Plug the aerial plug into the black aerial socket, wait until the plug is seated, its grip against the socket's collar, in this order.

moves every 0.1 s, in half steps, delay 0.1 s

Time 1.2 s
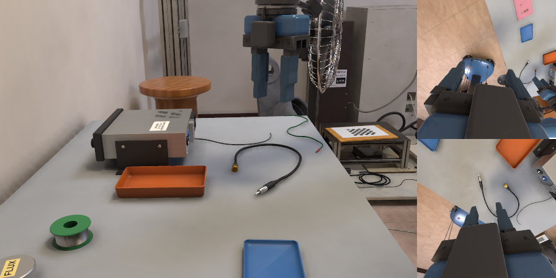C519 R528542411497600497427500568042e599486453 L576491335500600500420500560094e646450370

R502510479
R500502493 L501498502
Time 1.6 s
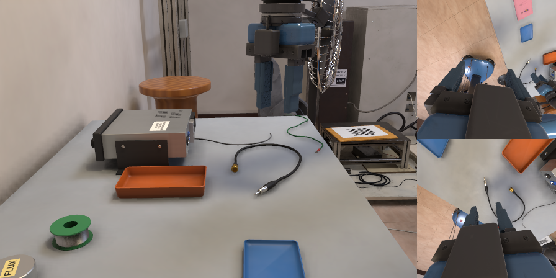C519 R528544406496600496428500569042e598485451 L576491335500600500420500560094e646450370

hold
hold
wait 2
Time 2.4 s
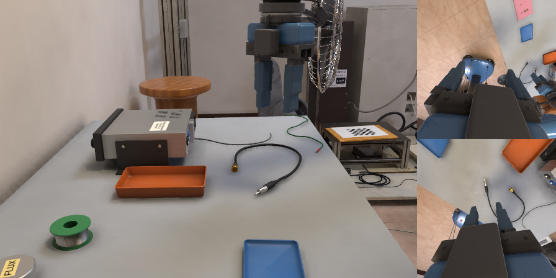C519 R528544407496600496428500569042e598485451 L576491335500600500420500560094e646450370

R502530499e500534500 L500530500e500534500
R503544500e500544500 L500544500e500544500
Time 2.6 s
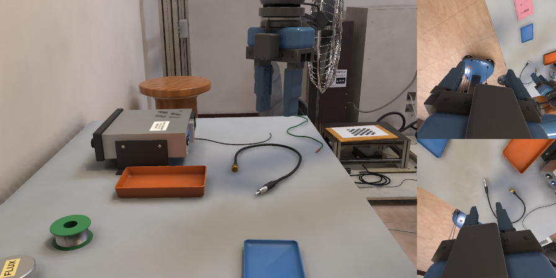C519 R528548407496600496428500569042e598489451 L576495335500600500420500560094e646454370

R500552500e500542500 L500552500e503546500
R498548501e500540500 L500550500e503544500
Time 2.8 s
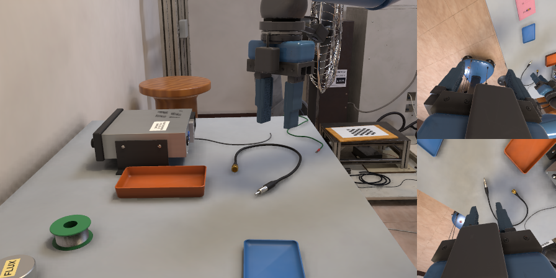C519 R528552406496600496428500569042e598492451 L576499335500600500420500560094e646456370

R500542500e500540500 L501542502e500542500
R501540502e500540500 L501538502e500540500
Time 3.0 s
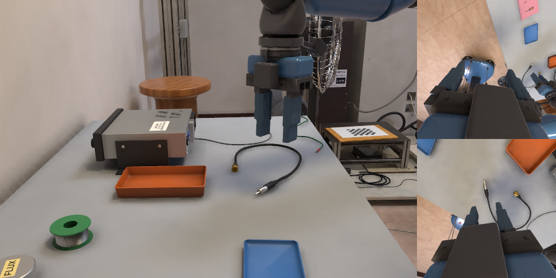C519 R528559406496600496428500569042e598498451 L576506335500600500420500560094e646464370

R501538502e500540500 L503538500e500540500
R500534500e500540500 L502534499e500538500
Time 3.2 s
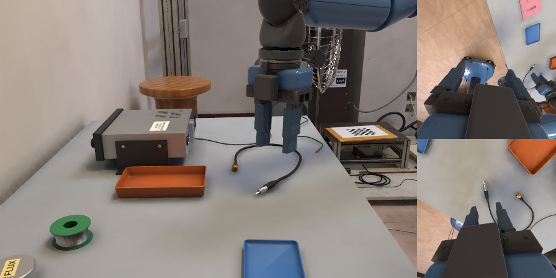C519 R528563407496600496428500569042e598503451 L576510335500600500420500560094e646468370

R500524500e500540500 L500526500e497536500
R500512500e500524500
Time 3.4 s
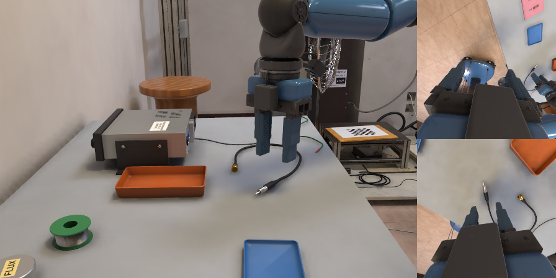C519 R528566407496600496428500569042e598505451 L577513335500600500420500560094e646470370

R500502500
hold
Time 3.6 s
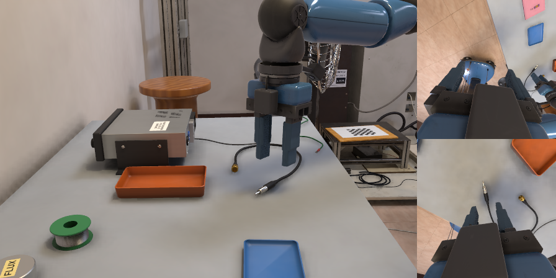C519 R528566406496600496428500569042e598508451 L576513335500600500420500560094e646473370

R503500500
hold
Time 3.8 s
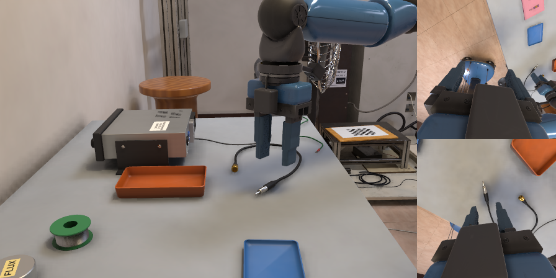C519 R528566407496600496428500569042e598508451 L576513335500600500420500560094e646473370

hold
hold
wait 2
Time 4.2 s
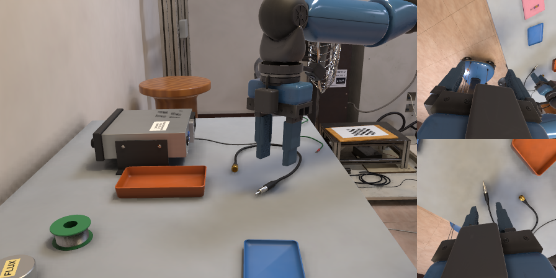C519 R528567406496600496428500569042e598508451 L576513335500600500420500560094e646473370

hold
R497504500500500500497
R496512498
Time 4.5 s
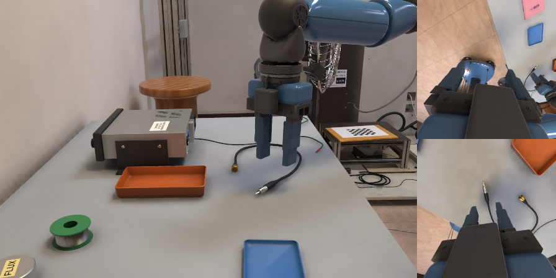C519 R528567406496600496428500569042e598508451 L576513335500600500420500560094e646473370

R493524497500498500500
R493534497
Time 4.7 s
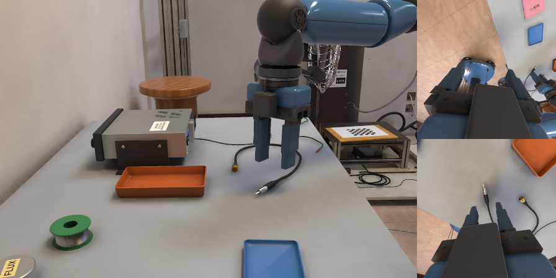C519 R527569406497600496427500569042e597507450 L576513335500600500420500560094e646473370

R495538496500498500500
R498536497500498500486
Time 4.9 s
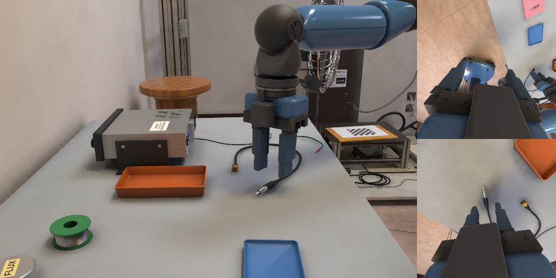C519 R526574406497600496427500568039e596507450 L576513335500600500420500560094e646473370

R499526498
R500516500
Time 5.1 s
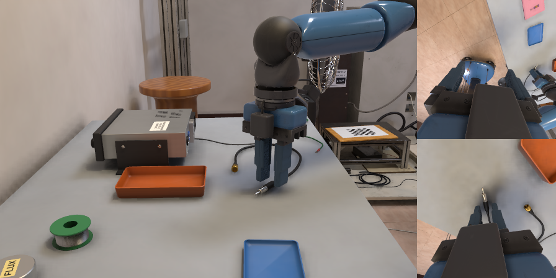C519 R526577405497600496427500568025e595507449 L576513335500600500420500560094e646473370

R501508502
hold
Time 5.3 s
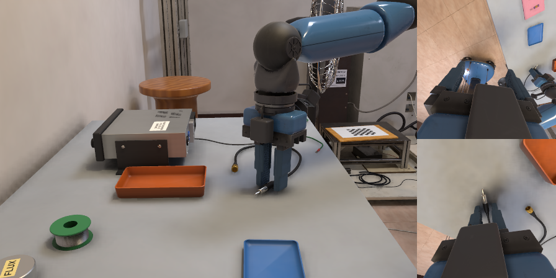C519 R526578405497600496427500568025e595507449 L576513335500600500420500560094e646473370

hold
R500500500500500500494
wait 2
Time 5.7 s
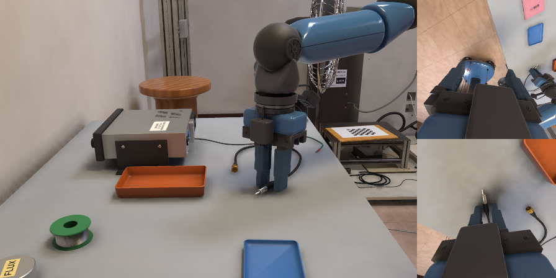C519 R526578406497600496427500568025e595507449 L576513335500600500420500560094e646473370

R500498500
hold
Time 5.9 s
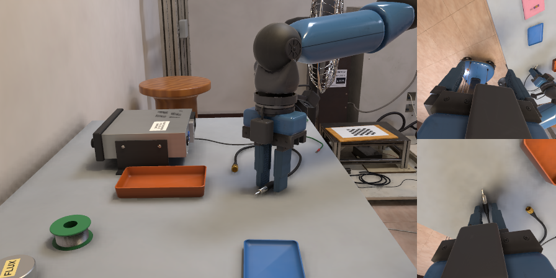C519 R526578406497600496427500568019e595506449 L576513335500600500420500560094e646473370

hold
R500500500500500500481
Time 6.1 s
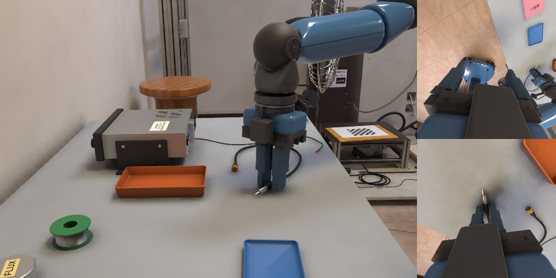C519 R526578406497600496427500568019e595506449 L576513335500600500420500560094e646473370

hold
hold
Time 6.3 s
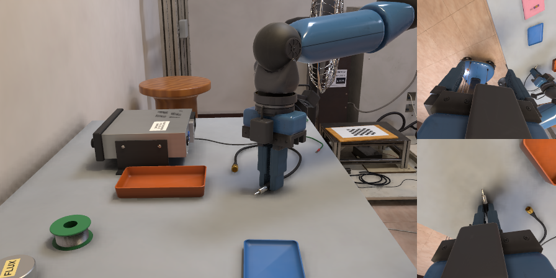C519 R526578405497600496427500568010e595506449 L576513335500600500420500560094e646473370

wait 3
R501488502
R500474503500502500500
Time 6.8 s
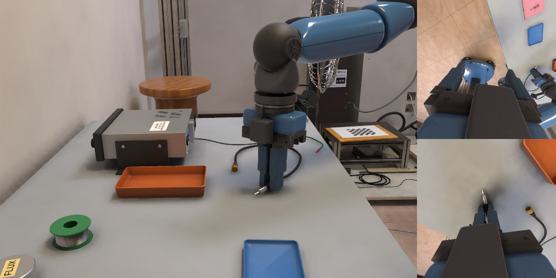C519 R526578406497600496427500568010e595507449 L576513335500600500420500560094e646473370

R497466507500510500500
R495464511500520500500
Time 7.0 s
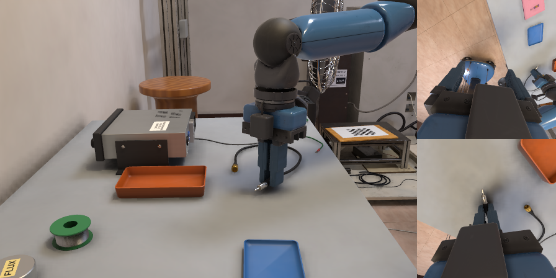C519 R526575406497600496428500569011e596507450 L576513335500600500420500560094e646473370

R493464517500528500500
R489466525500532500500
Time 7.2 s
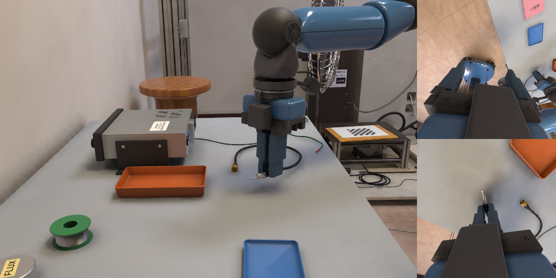C519 R525571407496600496434500575012e596507450 L576513335500600500420500560094e646473370

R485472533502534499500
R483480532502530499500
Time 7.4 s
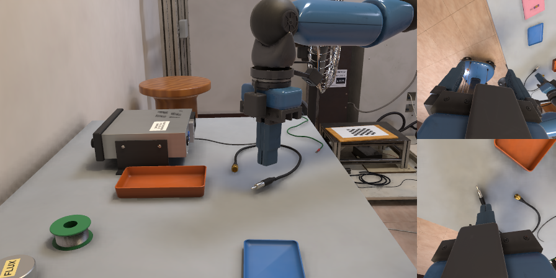C519 R524567410496600497445500583000e596507452 L576513335500600500420500560094e646473370

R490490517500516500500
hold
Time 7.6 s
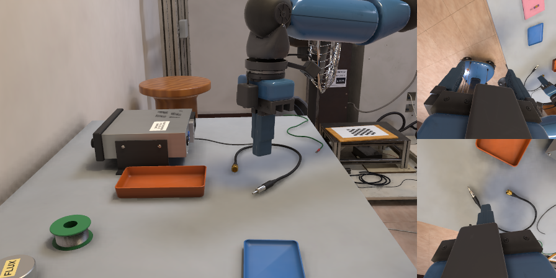C519 R522565414496600498453500588000e595507452 L576513335500600500420500560094e646473370

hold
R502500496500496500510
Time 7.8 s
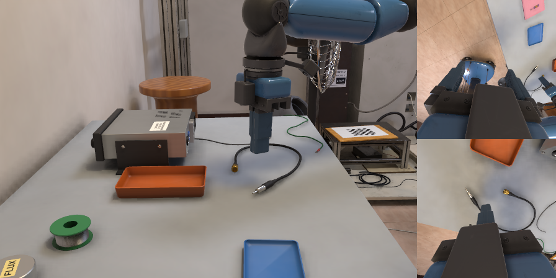C519 R522565414496600498454500589000e595507452 L576513335500600500420500560094e646473370

R503500493500492500526
R503502488500484500500
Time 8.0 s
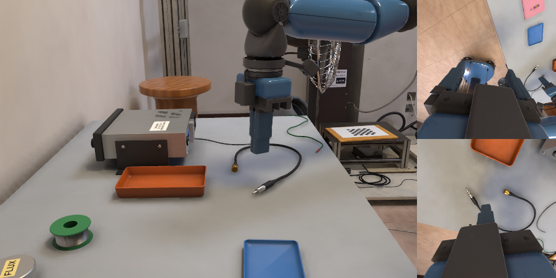C519 R522565413496600498452500588000e595507452 L576513335500600500420500560094e646473370

R504506482500478500540
R506506478500476500528
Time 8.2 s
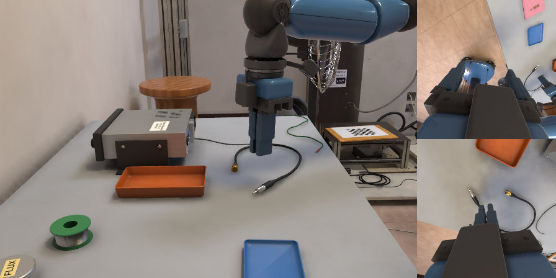C519 R523566412496600497446500584022e595507451 L576513335500600500420500560094e646473370

R505504479498476501500
R504504485498482501500
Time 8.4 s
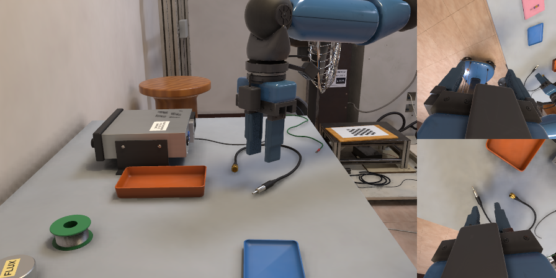C519 R523566409496600497438500579042e595507450 L576513335500600500420500560094e646473370

R503502490500488500500
hold
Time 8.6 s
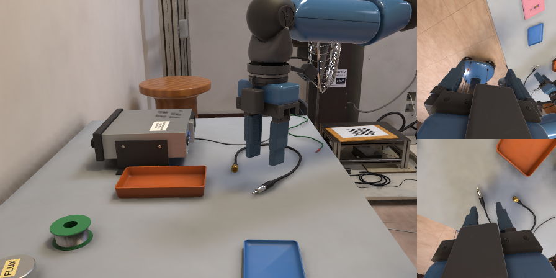C519 R524567408496600496434500575042e595507450 L576513335500600500420500560094e646473370

hold
hold
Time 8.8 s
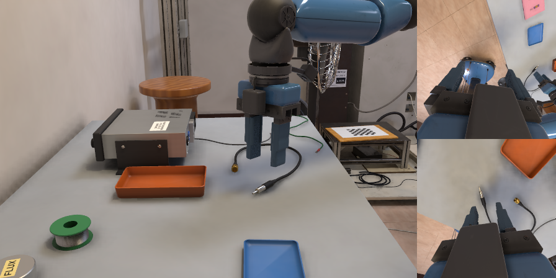C519 R524567407496600496432500574042e595507450 L576513335500600500420500560094e646473370

hold
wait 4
R503506498500498500497
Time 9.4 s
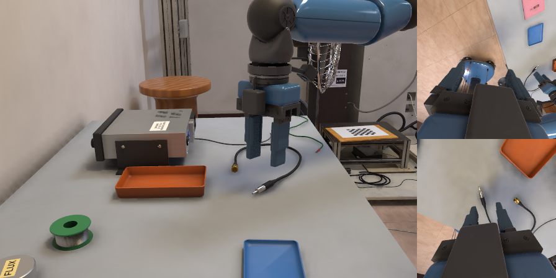C519 R524567407496600496433500574042e595507450 L576513335500600500420500560094e646473370

R505512496500498500489
R508522497500496500500
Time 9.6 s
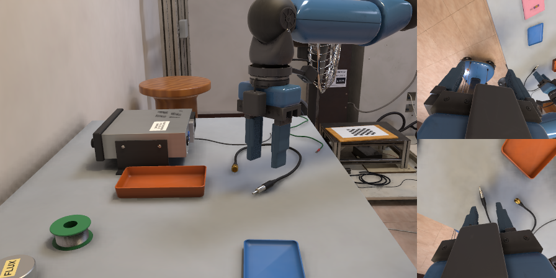C519 R524568407496600496432500573042e595507450 L576513335500600500420500560094e646473370

R508532497500494500483
R508536497
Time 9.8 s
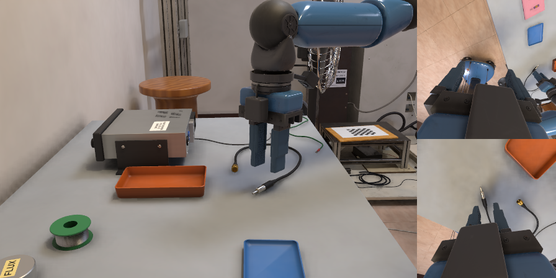C519 R525572407497600496430500572026e595507450 L576513335500600500420500560094e646473370

R505534496500498500500
R502526499
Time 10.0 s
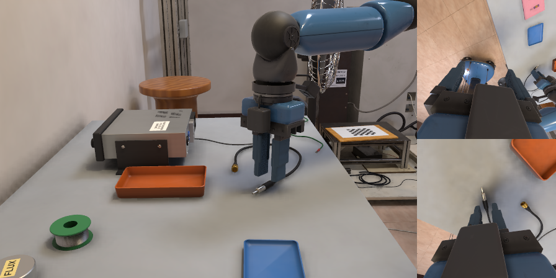C519 R526576406497600496430500571025e595507449 L576513335500600500420500560094e646473370

R500516500
R500508500
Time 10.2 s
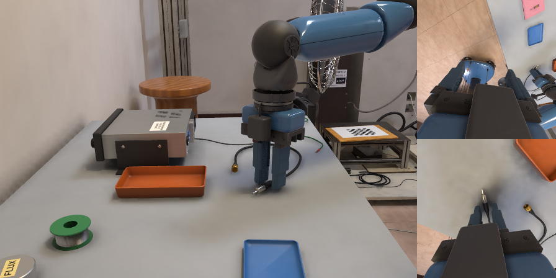C519 R526578406497600496430500571025e595506449 L576513335500600500420500560094e646473370

hold
hold
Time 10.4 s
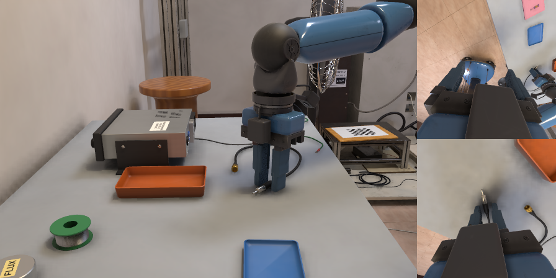C519 R525578406497600496430500571025e595506449 L576513335500600500420500560094e646473370

R502498499500500500493
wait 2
R501500502
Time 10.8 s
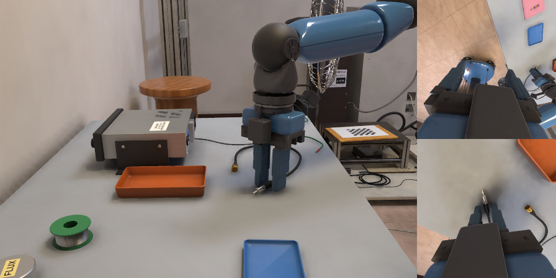C519 R526578406497600496430500571018e595506449 L576513335500600500420500560094e646473370

R501500502500500500482
hold
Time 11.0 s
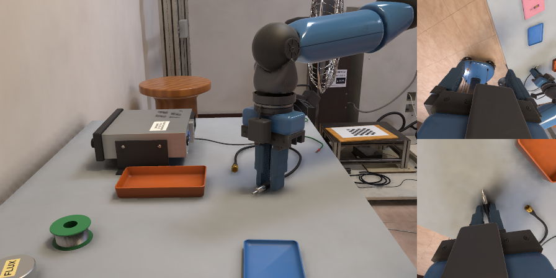C519 R526578406497600496430500571012e595506449 L576513335500600500420500560094e646473370

hold
hold
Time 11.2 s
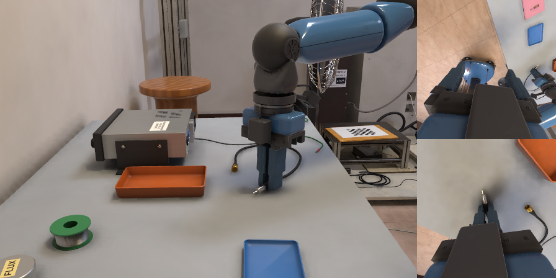C519 R526578406497600496430500571010e595506449 L576513335500600500420500560094e646473370

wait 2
R500486500
R500472503500502500500
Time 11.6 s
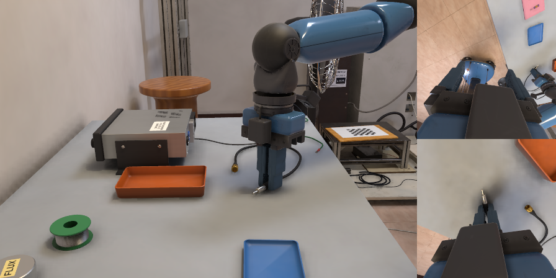C519 R526578406497600496430500571010e595506449 L576513335500600500420500560094e646473370

R499464508500512500500
R495462514500524500500
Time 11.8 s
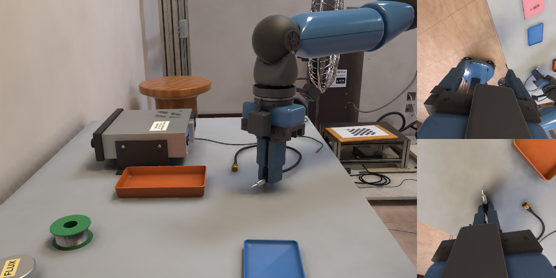C519 R525573407496600496432500574010e596507450 L576513335500600500420500560094e646473370

R489462523500532500500
R485464531500536500500
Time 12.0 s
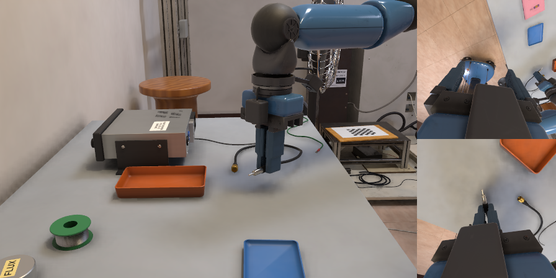C519 R524569409496600497442500581010e596507451 L576513335500600500420500560094e646473370

R481472538502536499500
R479480542502536499500
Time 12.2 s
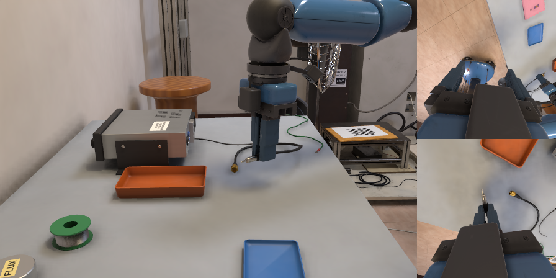C519 R522566413496600498454500589010e595507452 L576513335500600500420500560094e646473370

R476488545500538500500
R474494546500538500500
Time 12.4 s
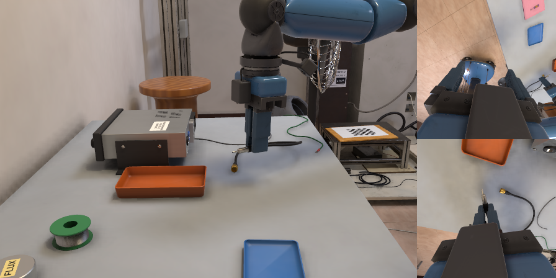C519 R519564418496600498467500595010e594507453 L576513335500600500420500560094e646473370

R473500544500536500500
R470502541501536502500
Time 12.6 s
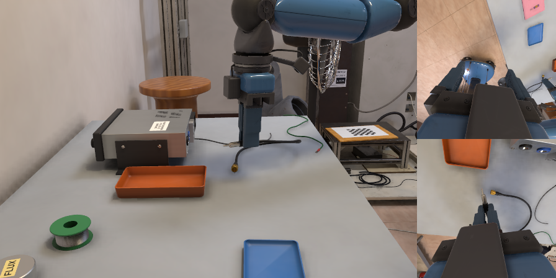C519 R516564423496600499481501598010e593507455 L576513335500600500420500560094e646473370

R466504539501534502500
R465506537500532500500
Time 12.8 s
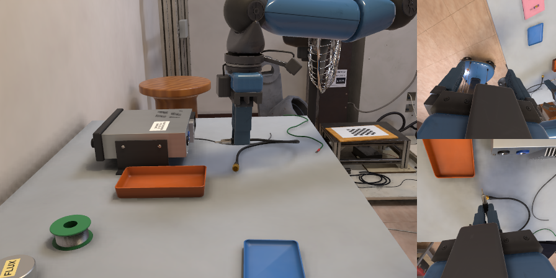C519 R513565427495600500494500600010e591506455 L576513335500600500420500560094e646473370

R465508530500522500500
R463508524
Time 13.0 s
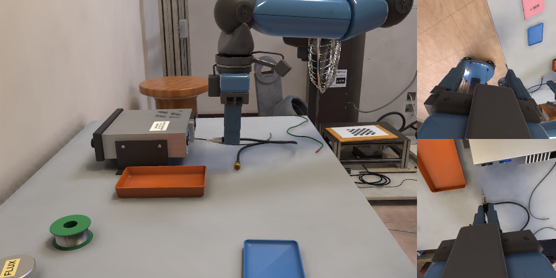C519 R509566431495600500504500600010e587504456 L576513335500600500420500560094e646473370

R471504514
R480500507
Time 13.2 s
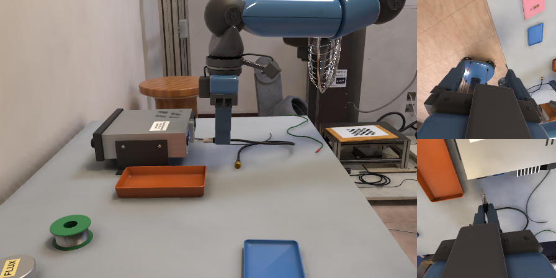C519 R505567433495600500504500600010e584503456 L576513335500600500420500560094e646473370

R491500501
hold
